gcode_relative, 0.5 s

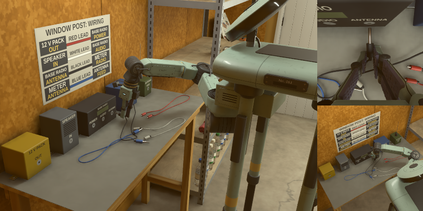R 694 33 900, 22 3 -98, 14 -99 0, 13. Base. Camera -191 1105 1531, 50 -77 -39, -83 -55 3

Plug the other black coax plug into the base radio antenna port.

G91 G1 X9.7 Y1.8 Z2.3 A-0.6 B5.7 C0.1 S0.0
